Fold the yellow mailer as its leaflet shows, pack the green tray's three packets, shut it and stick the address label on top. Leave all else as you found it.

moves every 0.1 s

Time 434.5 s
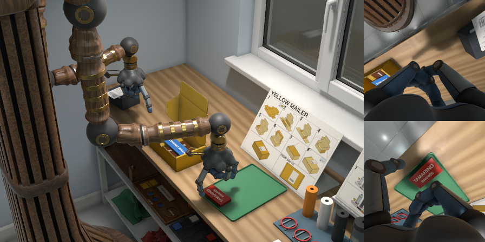C533 R531824637500600500577500563138t500425680i474496612m500582679r525511614e429749620 L440809769500600500425500566066t500476641i475502599m501391679r526489609e355748709

Rt500514500m500491500
Rt500513499m500491500
Rt500513499m500491500
Rt500513498m500491500
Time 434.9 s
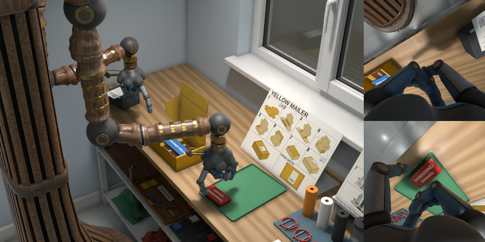C533 R531824637500600500577500563108t500443679i474496612m500571679r525511614e429749620 L440809769500600500425500566066t500476642i475502599m501391679r526489609e355748709

Rt500513498m500492500
Rt500509498m500493500
Rm500493500
Rt500502499m500493500
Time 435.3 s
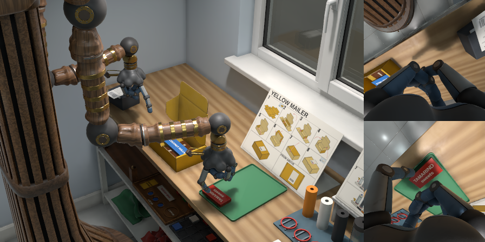C533 R531824637500600500577500563090t500454677i474496612m500563679r525511614e429749620 L440809769500600500425500566066t500476642i475502599m501391679r526489609e355748709

Rm500494500
Rm500494500
Rm500494500
Rm500494500
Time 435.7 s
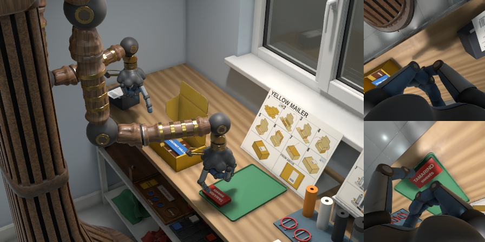C533 R531824637500600500577500563081t500455676i474496612m500555680r525511614e429749620 L440809769500600500425500566066t500476642i475502599m501391679r526489609e355748709

Rm500494500
Rm500494499
Rm500494499
Rm500494499
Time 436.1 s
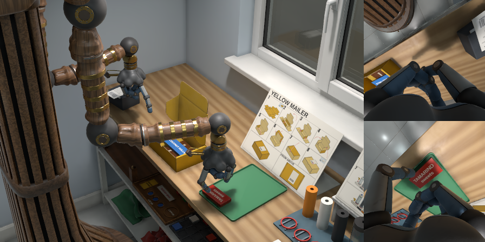C533 R531824637500600500577500563074t500455676i474496612m500548679r525511614e429749620 L440809769500600500425500566066t500476642i475502599m501391679r526489609e355748709

hold
Rm500497500
R499500500
R499506501
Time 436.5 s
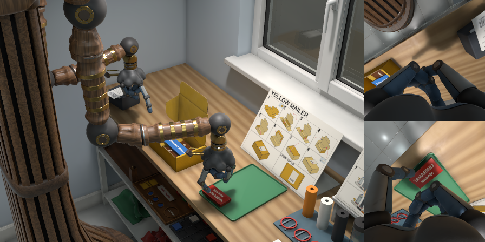C533 R531824637500600500577500563070t500455676i474496612m500545679r525511614e429749620 L440809769500600500425500566066t500476641i475502599m501391679r526489609e355748709

R500514503500501500500
R500518503
R500518501
R500514501
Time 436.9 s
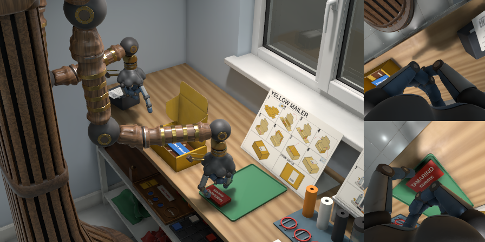C533 R532832638499600500578500563070t500455676i474496612m500545679r525511614e430749620 L440809769500600500425500566066t500476642i475502599m501391679r526489609e355748709

R501510502
R504506504500500499500
R506503505t500501499
R506502505
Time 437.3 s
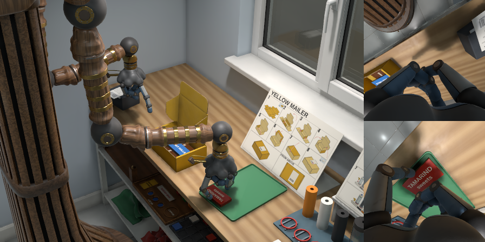C533 R534835640500600500578500563070t500455676i474496612m500545679r525511614e432749620 L440809769500600500425500566066t500476642i475502599m501391679r526489609e355748709

R504504504t500502499
R501504502t500502498
R500501501t500504498
Rt500501499
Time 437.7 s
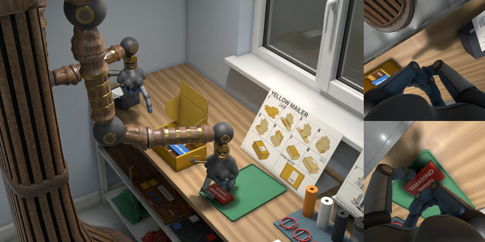C533 R535836641500600500578500563067t500458674i474496612m500545679r525511614e434748620 L440809769500600500425500566066t500476642i475502599m501391679r526489609e355748709

R499499500t500499501
Rt500505501m500496501
Rt500503503
Rt500504503
Rt500504502m500496501
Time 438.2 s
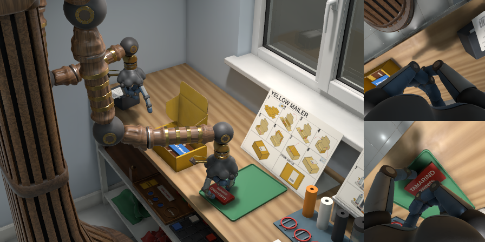C533 R535836641500600500578500563061t500461676i474496612m500542680r525511614e434748620 L440809769500600500425500566066t500476642i475502599m501391679r526489609e355748709

Rt500508499m500496500
Rt500510498m500496501
Rt500512496m500496500
Rt500512495m500496500
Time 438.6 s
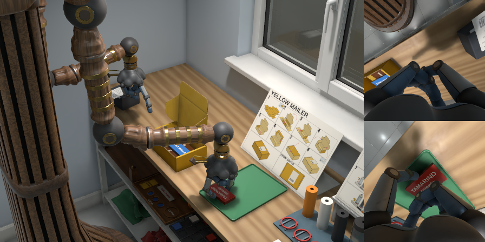C533 R535836641500600500578500563054t500468677i474496612m500541681r525511614e434748620 L440809769500600500425500566066t500476641i475502599m501391679r526489609e355748709

Rt500513495m500496500
Rt500508497m500496500
Rt500503498
Rm500492499
hold
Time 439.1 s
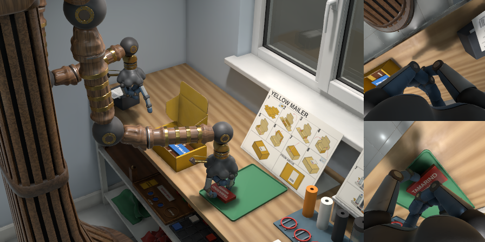C533 R535836641501600500578499563053t500471676i474496612m500544683r525511614e434748620 L440809769500600500425500566066t500476641i475502599m501391679r526489609e355748709

hold
R499495499
R498488499
R499483500
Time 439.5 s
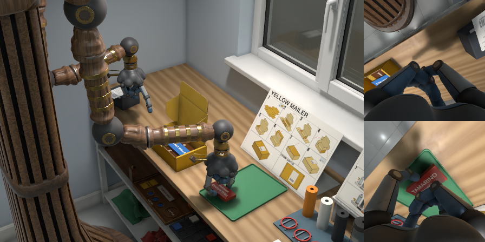C533 R535832641500600500578499563053t500470675i474496612m500543683r525511614e433749620 L440809769500600500425500566066t500476641i475502599m501391679r526489609e355748709

R499482500m500493499
R499488500m500494499
R499495500t500504498
Rm500494499
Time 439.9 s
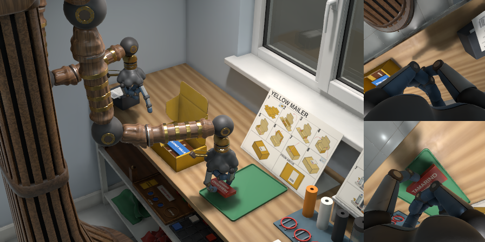C533 R535828641500600500578500563053t500471675i474496612m500544684r525511614e433749620 L440809769500600500425500566066t500476642i475502599m501391679r526489609e355748709

hold
R499499500
R499490500
R498478500
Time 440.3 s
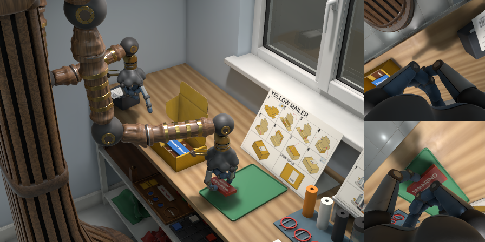C533 R535826641500600500578500563053t500472675i474496612m500544685r525511614e433749620 L440809769500600500425500566066t500476642i475502598m501391679r526489609e355748709

R492469503500493500500
R484465507500484499500
R476473512499475499500
R470487515499468499500
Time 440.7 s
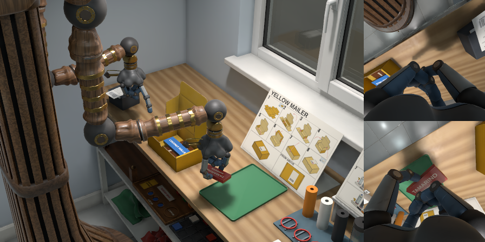C533 R527813645502600500557499582053t500472675i474496612m500544685r525511614e426749619 L440809769500600500425500566066t500476642i475502599m501391679r526489609e355748709

R469495516500465499500
R468498516500465498500
R468499517499465498500e472498496
R468499517499465499500
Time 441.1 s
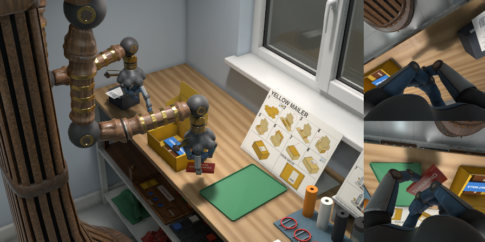C533 R514813652505600501506499600053t500472675i474496612m500544685r525511614e414748617 L440809769500600500425500566066t500476641i475502599m501391679r526489609e355748710

R468498517500466499500
R468498518500466498500
R466499525500467498500
R465499535500470499500
